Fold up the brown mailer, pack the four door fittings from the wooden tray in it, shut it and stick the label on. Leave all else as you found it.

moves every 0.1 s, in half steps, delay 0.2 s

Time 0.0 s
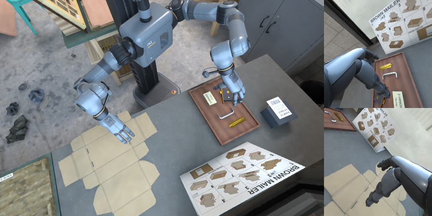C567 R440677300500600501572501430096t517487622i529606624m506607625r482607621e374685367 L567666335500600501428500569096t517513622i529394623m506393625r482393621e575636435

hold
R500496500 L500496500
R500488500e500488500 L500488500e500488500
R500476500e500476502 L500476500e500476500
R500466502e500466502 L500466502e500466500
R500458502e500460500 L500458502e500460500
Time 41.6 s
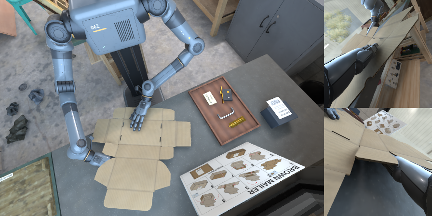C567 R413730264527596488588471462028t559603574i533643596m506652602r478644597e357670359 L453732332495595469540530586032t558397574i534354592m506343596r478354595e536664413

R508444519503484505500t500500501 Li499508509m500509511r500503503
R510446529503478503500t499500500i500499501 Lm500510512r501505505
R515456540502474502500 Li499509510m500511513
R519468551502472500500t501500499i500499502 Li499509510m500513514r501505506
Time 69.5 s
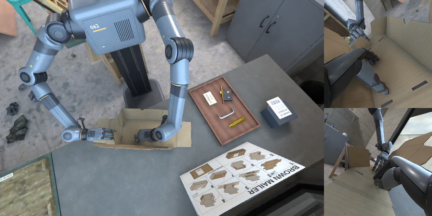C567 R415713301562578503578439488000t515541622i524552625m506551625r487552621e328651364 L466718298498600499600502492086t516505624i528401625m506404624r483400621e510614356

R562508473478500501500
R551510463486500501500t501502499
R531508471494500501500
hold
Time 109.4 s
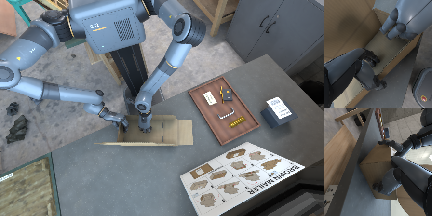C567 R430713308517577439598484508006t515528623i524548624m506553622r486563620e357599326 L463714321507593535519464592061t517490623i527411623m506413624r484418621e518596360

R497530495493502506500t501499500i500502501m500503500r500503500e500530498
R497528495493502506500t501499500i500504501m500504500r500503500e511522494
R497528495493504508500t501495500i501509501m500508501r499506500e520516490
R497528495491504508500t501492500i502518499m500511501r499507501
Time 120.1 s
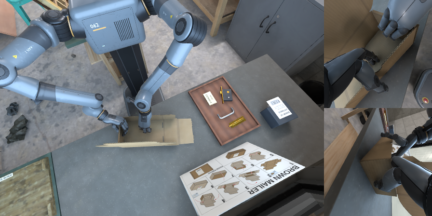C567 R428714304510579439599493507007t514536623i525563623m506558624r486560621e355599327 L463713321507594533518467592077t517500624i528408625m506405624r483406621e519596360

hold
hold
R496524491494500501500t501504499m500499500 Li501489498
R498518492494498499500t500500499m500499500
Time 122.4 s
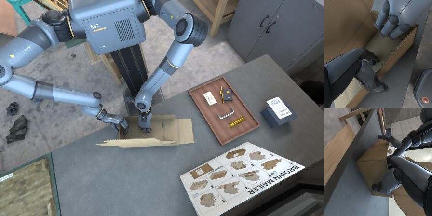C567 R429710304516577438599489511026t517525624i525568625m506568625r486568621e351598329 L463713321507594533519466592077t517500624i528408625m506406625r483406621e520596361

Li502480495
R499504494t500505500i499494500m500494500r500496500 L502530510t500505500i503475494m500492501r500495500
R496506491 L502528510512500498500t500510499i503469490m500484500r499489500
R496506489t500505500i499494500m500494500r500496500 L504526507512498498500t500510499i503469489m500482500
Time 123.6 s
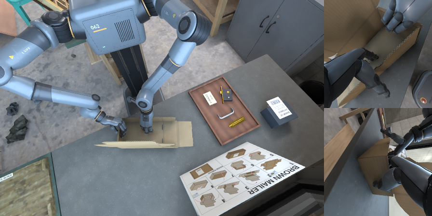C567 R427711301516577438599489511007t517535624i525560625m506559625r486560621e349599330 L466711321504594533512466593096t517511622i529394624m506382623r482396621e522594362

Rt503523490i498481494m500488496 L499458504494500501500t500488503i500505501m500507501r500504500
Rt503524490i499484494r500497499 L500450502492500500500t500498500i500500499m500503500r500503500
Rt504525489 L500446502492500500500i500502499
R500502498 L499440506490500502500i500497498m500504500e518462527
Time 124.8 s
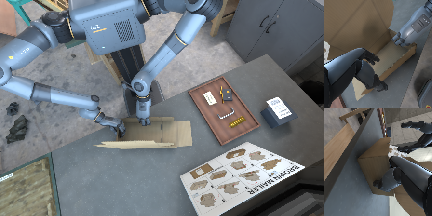C567 R426711300516577438599489511003t516536623i524556625m506557625r486558620e349599330 L465688323502598521511479597072t517493625i528404627m506406625r483405621e529579372

R501502496500496500500 L508504507493508504500t500496500i500501499m500505500r500504500
R503502493500492500500 L514506516487514507500t500494500i500504500m500505500r500504500
R502502491500490500500 L519506521485514507500i500505500m500505500r500504500
R504502489500490500500 L517506523485514507500t500496500i500505500m500505500r500504500
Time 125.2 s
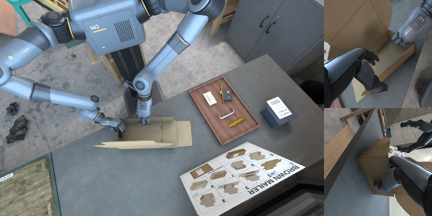C567 R426711300517577438598489513003t516536623i524556625m506557625r486558620e348599330 L466688324502599517516483597074t517497624i528404625m506409625r483408621e531580374

R503502487500488500500 L513506524483514508500t500496500i500504500m500505500r500505500
R503502485500486500500 L511506522483512508500t500496500i500505500m500505500r500505500
R505502487500484498500 L507506525485510505500t500496500i500505500m500505500r500505500
R505502485500484498500 L508506527485510505500t500496500i500505500m500505500r500505500
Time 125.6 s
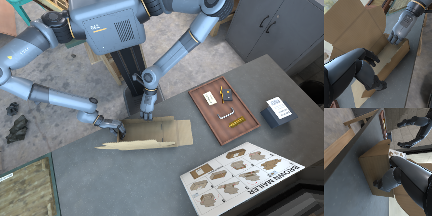C567 R427711298522577440597489522003t517537623i524557625m506556625r486557620e346600331 L469689329497600504527496596063t517491624i528410625m506415625r484413621e543588382

R505502487502484500500 L506506527483510506500t500496500i500505500m500505500r500505500
R507502484500482500500 L504508528483510506500t500496500i500505500m500505500r500505500
R508500482500482498500 L502508530483508506500t500497500i500505500m500506500r500505500e522530536
R507502484500482498500e486532509 L498506531482508504500t500497500i500505500m500506500r500505500e522528536
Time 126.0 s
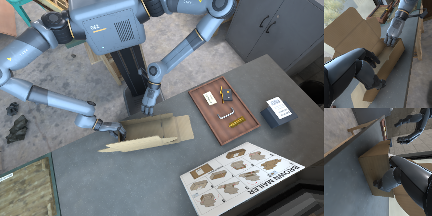C567 R428711295529577443594489533003t517537623i524557625m506556625r486557620e343604333 L471690334493599492534510594052t517487624i527416625m506420625r484419621e551596391

R508502488500482500500e507512494 L496506531484508501500t500497500i500505500m500506500r500505500e518534535
R508502490500480500500e532490479 L496506531484508501500t500496500i500505500m500506500r500505500e515532534
R510504488500480500500i499483493m500492496 L496508531482508504500t500496500i500505500m500506500r500505500e510528529
R509504486502480500500e542488475 L493508532482508502500t500496500i500505500m500506500r500505500
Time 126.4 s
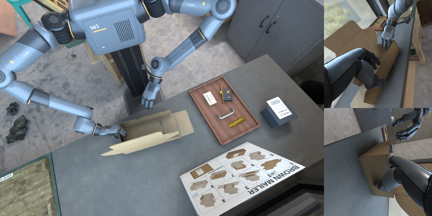C567 R429711291536577447589490545003t517537623i524557625m506556625r486557620e340608334 L470691341490597479539523589042t517483624i526422625m506428625r485425621e555603399

R511504485502480500500e535496480 L491508533484506499500t500496500i500505500m500506500r500505500
R509504486500480500500e531502483 L489508533484506499500t500496500i500505500m500506500r500506500
R509504486500480500500e533506483 L486506532484508499500t500496500i500505500m500506500r500506500
R511504485500480500500e532504485 L486506532484510499500t500496500i499505500m500506500r500506500
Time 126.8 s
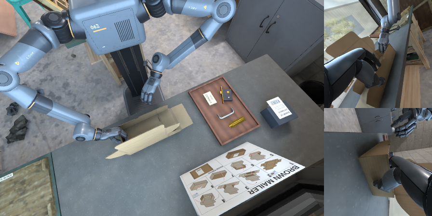C567 R432711288543577453581489557003t517537623i524557625m506556625r487557620e348606330 L468693348488594467543535583031t517479624i526428625m506435625r485431621e558609405

R514504487500482500500e534506485 L486508532484510499500t500495500i500505500m500506500r501506500
R512504487502482500500e528506488 L486508530483508497500t500495500i499505500m500506500r501506500
R512504487502484500500e528514488 L484508530483508497500t500495500i499505500m500506500r501506500
R512506489500484500500e526512488 L482508530483510497500t500495500i499506500m500506500r501506500
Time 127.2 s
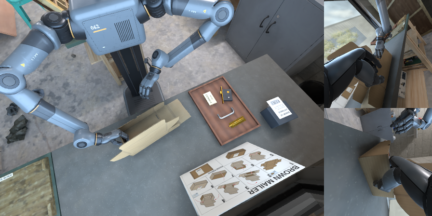C567 R434711286549577459573490568003t517536623i524557625m506556625r487557620e355606327 L465694355487588455549545575020t517474624i525434625m506442625r486438621e558615407

R512506489500484500500e527514490 L481506528485512495500t500495500i499506500m500504499r501506500e500526508
R512506491502484500500e525516493 L485508528485512495500t500495500i499506500r500506500e501532522
R513506493502486500500 L485508528483512495500t500495500i499506500
R513506493500488500500m500493497 L487506527483514495500t500495500i499506500
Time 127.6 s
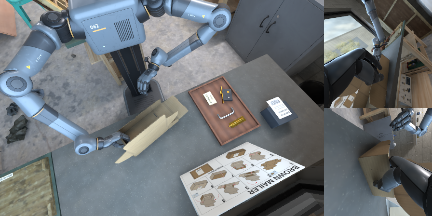C567 R437711284554577465564489576003t517537623i524557625m506556625r487557620e360608324 L461695361486582445556552564007t517468624i525441625m506448625r487446621e558620408

R511506494500488500500e516516497 L487508525485516495500t500494500i500505500
R509506494500490500500e510518498 L488508523487516495500t500494500
Re506512499 L495504513493510495500t500494499i500502499
L498502502t500493498i500505498m500502500
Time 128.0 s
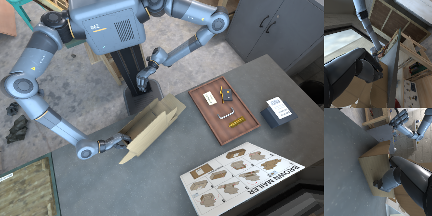C567 R439711283556577470558489581003t517537623i524557625m506556625r487557620e364611323 L458696367482575437565558550000t517462624i524447625m506449624r487449621e557625409

L502502498500500500500t501485494i499510496m500504498
L502502498t501492497i499506498m500503499
Lt501498499i500503499m500501500
R503506505502490498500e508512498 L504500499
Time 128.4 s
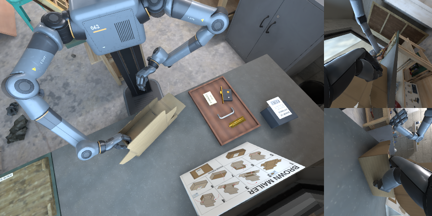C567 R439711282556577470557490582003t517537623i524557625m506556625r487557620e364612323 L458697368481574435567558547000t516458623i524448625m506450624r487449621e557626409

R504506509502482500500e506518499 L506500501t500499499i500502499e503496516
R504506509 Li500502499e502498512
hold
hold
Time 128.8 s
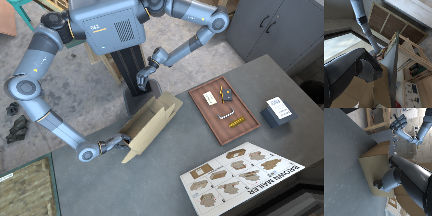C567 R439711283558577475551489585003t516536623i524557625m506556625r487557620e364613323 L458697369481574436567558547000t517460623i524448625m506450625r487449621e558625411

R501506504500498498500 Lt501497499i500503499
hold
hold
Rt504519493i499487495m500495498
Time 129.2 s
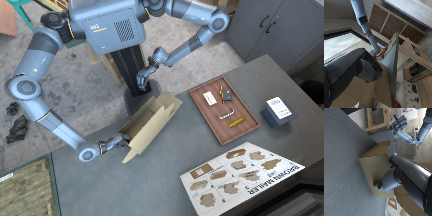C567 R440711283559577475551489586003t516536623i524557625m506556625r487557620e364614323 L458697369481574436567558547000t517460623i524449625m506450624r487449621e558625411

Rt501507498i500496498m500498499
Rt500499500i500501500m500501500r500501500
Rt500499500i500501500r500502500
Rt500499500i500502500m500502500r500503500
Rt501499500i500502500m500503500r500503500
Rt501495500i501507500m500507500r499506500
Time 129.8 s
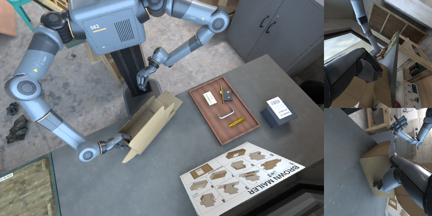C567 R439711284559577475551489586008t516534623i525558625m506557625r486558620e364614323 L458697369481574436567558547000t517460623i524449624m506450624r487449621e558625411

Rt501490500i501511500m500509500r499509501
Ri501508500r499507501
Rt500496500i500503500
hold
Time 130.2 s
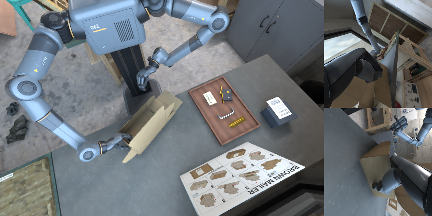C567 R440711284559577475550489586022t517527624i525567625m506565625r486566620e364614323 L458697369481574436567558547000t517460623i524449624m506450624r487449621e558625411

Rt500502500
Rt500501500
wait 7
R500498500502500502500t500498500i500502500m500502500r500502500e498504500
R502488502506502509500t500493500i501507500m500508500r499507500e494496501
R505470505512506516500t500493500e492478502
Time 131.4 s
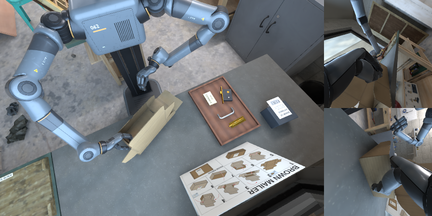C567 R440711284559577475550489586025t517526623i525568625m506568625r486568621e364614323 L458697369481574436567558547000t517460623i524449624m506450624r487449621e558625411

R509438512517508523500e492452502
R513416522520510528500r500502500e489438504
R516430525521512530500e498450502
R518456527521516530500t500498500i500502500m500501500r500502500e506466501
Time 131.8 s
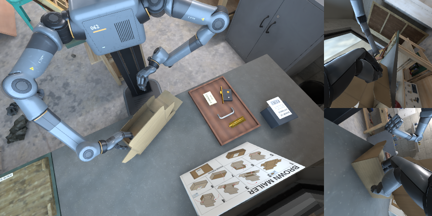C567 R440704286549585480555487583039t517519624i526574625m506575625r485574621e363609324 L458697368481574436567558547000t517460623i524449624m506450624r487449621e558625411

R523480532521526530500t500495500i501505500m500505500r500505500e510474500
R527500539519534531500e512480499
R529508539517538531500e524476497
R528512537517538531500e534478495
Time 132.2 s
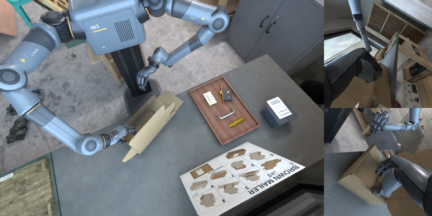C567 R444694292527596489569489572043t517517624i526576625m506577625r485577621e363600324 L458697369481574436567558547000t517460623i524449624m506450624r487449621e558625411

R522526528514532526500e529498494
R516544517508524519500
R508572509502516512500
R503592505499510506500
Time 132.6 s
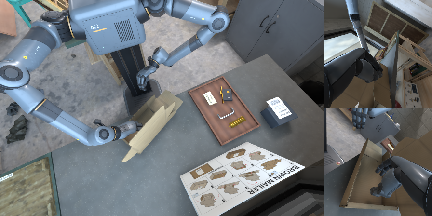C567 R449698300503600497587498550049t517514624i526579625m506580625r484580621e370597323 L458697369481574436567558547000t517460623i524449624m506450624r487449621e558625411

R503580503
R500556502500502500500
R500536500 Li500502499
R496538499i500502500
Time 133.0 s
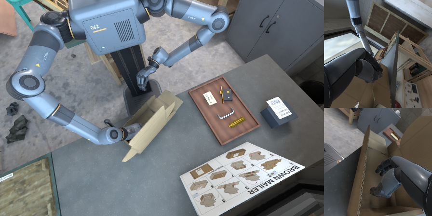C567 R451715302497600499591503542050t517514624i526579625m506580625r484580621e375607321 L458697369481574436567558547000t517460623i524449624m506450624r487449621e558625411

hold
R493538497i500505501m500504501
Rm500505502
R491538498497500505500i501506501m500506502
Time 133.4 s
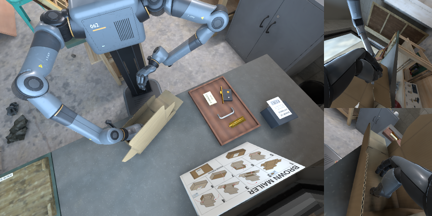C567 R451716302500600500591501541047t517513623i526577624m506577623r484580621e375610321 L458697370481574435567558547000t517460623i524449624m506450624r487449621e557625411

Ri501507501 L503500493
Rm500507502
R493536497i501508502
R493532497m500508503
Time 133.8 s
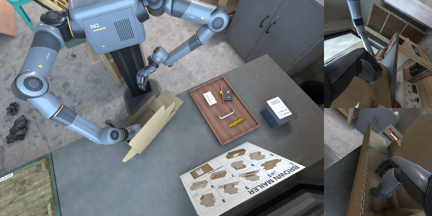C567 R451716302500600499591501542047t517514623i526577624m506577623r484580621e375610321 L458697369481574435567558547000t517460623i524449624m506450624r487449621e558625411

R493526497i501508502m500508503
Ri501509501m500508502
Rm500508502
hold
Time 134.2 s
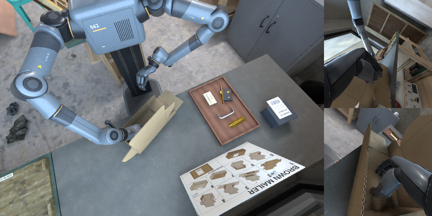C567 R451716302500600499591500542049t517513623i526579625m506579624r484580621e375610321 L458697369481574435567558547000t517460623i524449624m506450624r487449621e558625411

Ri501508501
hold
L501502496
L497504497502502500500
Ri501508500 L492506500504502499500e500512510
Rm500507502 L484510501504502499500e497526517
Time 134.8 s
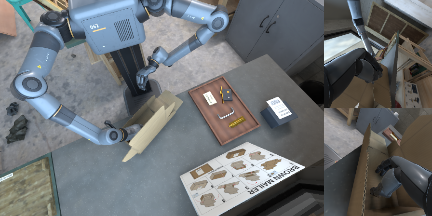C567 R451716302500600499591500542050t517513624i526579625m506580624r484580621e374610321 L458697369481574436567558547000t517460623i524449624m506450624r487449621e558625411

Ri501509500 L478512503505504497500e495530513
L472510504505506497500e492532512
L468510505506506499500e492538522
L464510505508506498500e490544531
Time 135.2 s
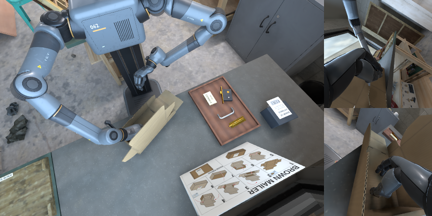C567 R451716302500600499591500542050t517513624i527579625m506580624r484580621e374610321 L453699371481577438569555547000t517460623i524449624m506450624r487449621e557630413

L462508506508506498500e487548535
L460504504508506500500e484550540
Rm500508503 L462500502506508501500e481550547
L463496500505508503500e479548556
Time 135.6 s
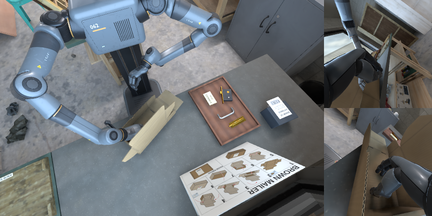C567 R451716302500600499591500542050t517513624i527580625m506580624r484580621e374610321 L444700373480580443572551546000t517460623i524449624m506450624r487449621e555640419

L469494496505506505500e474546563
L476492493505504505500e470544570
L481488488501504506500e467540575
L490486484e462532580
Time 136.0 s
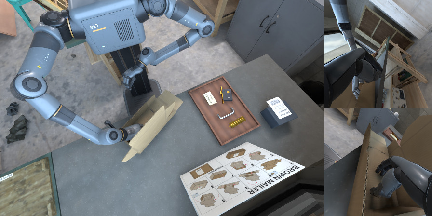C567 R451716302500600499591500542050t517513624i527580625m506580624r484580621e374610321 L436699374475582448574551544000t517460623i524449624m506450624r487449621e550650431

Ri501509500 L502488481499500504500e458524582
L512490481497498507500e457518585
L523494481497496505500e455512585
L531496481495494503500e452504582
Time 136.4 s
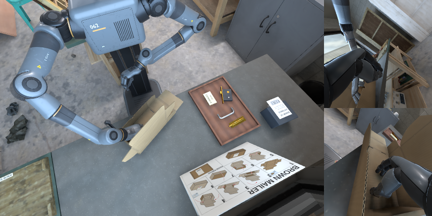C567 R451716302500600499591500542050t517513624i527580625m506580624r484580621e374610321 L434696371471580448572554543000t517460623i524449624m506450624r487449621e542657448

L537498484495492503500e451496580
L545502489494492501500e453490575
Ri500505501 L549504492494492499500e455484567
L550506494495490497500e458482560
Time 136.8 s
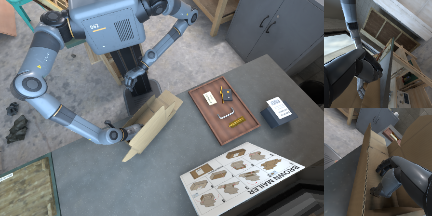C567 R451716302500600499591500542051t517513624i527582625m506580624r484580621e374610321 L441695368471577444569558544000t517460623i524449624m506450624r487449621e532658466

Ri500504501 L548508496495490497500e460480553
Rm500509503 L545508499495492497500e466480544
Ri500503500 L541508502497492497500e471482537
L535506501497494497500e476484530
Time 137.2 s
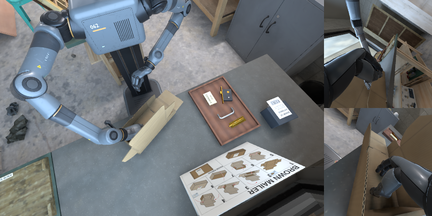C567 R451716302500600499591500542051t517513624i527582625m506580625r484580621e374610321 L451696368476575438567559546000t517460623i524449624m506450624r487449621e523654479

L527504500497496497500e482488522
Ri500502500 L518504498500496498500e488492513
Rm500510503 L509504496
Ri500502500
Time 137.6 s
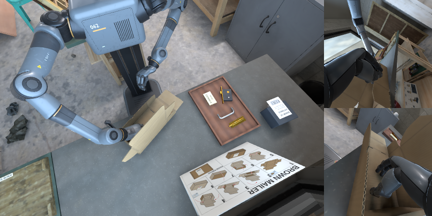C567 R451716302501600499591500542051t517513624i527582625m506579625r484580621e374610321 L458696369481574436567558547000t517460623i524449624m506450624r487449621e518650486

Ri500501500
Rm500511502
L503502495500500500500
L503520493
Ri500499500m500512503 L502560489500502500500
L503580485500504500500
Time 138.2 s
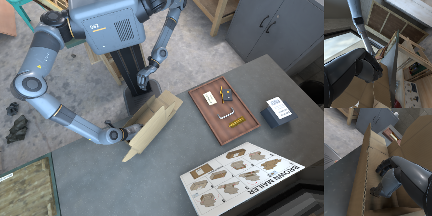C567 R451716302500600499591500542051t517513624i527582625m506579624r484580621e374610321 L458697369481574435566558547000t517460623i524449624m506450624r487449621e517650487

L511570483
L528550480
Ri500498500m500513503 L549536471502502500500
L562522464502502502500
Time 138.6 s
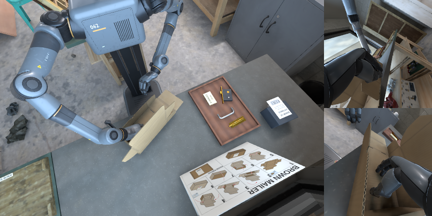C567 R451716302500600499591500542051t517513624i527582624m506579624r484580621e374610321 L459710367481574435567558546000t517460623i524449624m506450624r487449621e512657484

Ri500497500 L563510458505500503500
L553502452508500509500
Rm500514503 L541498440513500514500
Ri500496501 L522498430516498517500
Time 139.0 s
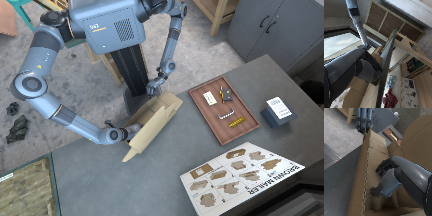C567 R451716302500600499591500541051t517513624i527582624m506579624r484580621e374610321 L470715361479574436567558546000t517460623i524449624m506450624r487449621e519659477

L505498425519498521500
L485498428519500523500
Ri500496500m500514503 L469500433521500524500r500499500
Rm500515503 L458500446519500523500m500499500
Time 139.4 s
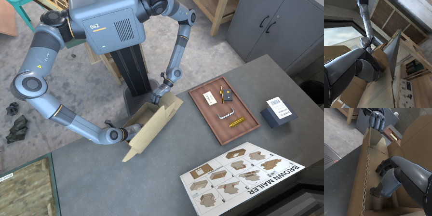C567 R451716302500600499591500541050t517513624i527581625m506579624r484580621e374610321 L475715347470578445559561553000t517460623i524449624m506450625r487449621e530662462

Ri500495500 L447498462514500516500
L450500476508500509500
L473502489
L495502495
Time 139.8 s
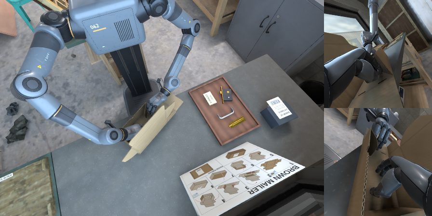C567 R451716302500600499591500541050t517513624i527581625m506579624r484580621e374610321 L466714337457579455550562561000t517460623i524449624m506450624r487449621e534666446

hold
Ri499494499m500516502
hold
hold
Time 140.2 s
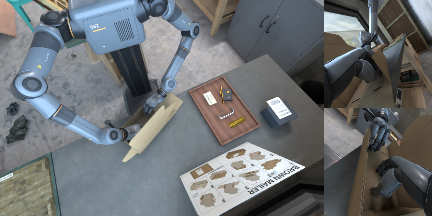C567 R451716302500600499591500541050t517513624i527581625m506579624r484580621e374610321 L462714336456579456549562562000t517460623i524449624m506450624r487449621e534667444

hold
R496526499m500517503
Ri499494500 L503504493
Ri499493500 L502506491
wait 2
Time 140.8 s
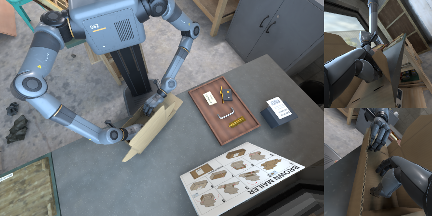C567 R451716302500600499591500541050t517513624i527581624m506579624r484580621e374610321 L462714335456579456549562562000t517460623i524449624m506450624r487449621e534667444

Ri499493500m500518503 L506502499
L530502506497500497500
L555504517492500491500
L558506535489500486500
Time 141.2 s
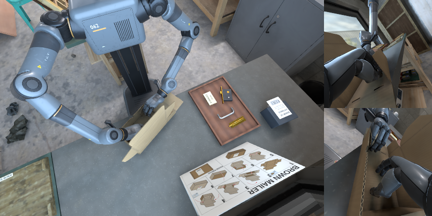C567 R451716302500600499591500541050t517513624i527581625m506580624r484580621e374610321 L463714336457579456549562561000t517460623i524449624m506450624r487448621e534667444

Ri499492500 L551506547486500483500
Rm500518503 L549502549491500488500
L557500545501500496500
L580494528511500504500
